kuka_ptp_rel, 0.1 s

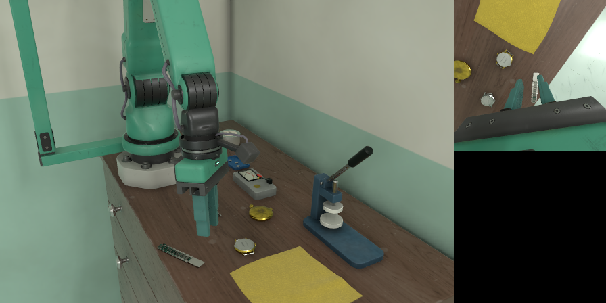R joints 3 14 129 30 132, 368 -21 74, 14 -1 -99, 70 -71 10, 29. Camera 912 -258 465, -82 41 -40, 45 89 0

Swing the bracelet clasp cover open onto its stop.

PTP_REL {A1 0.41, A2 2.72, A3 -1.60, A4 1.07, A5 2.39}
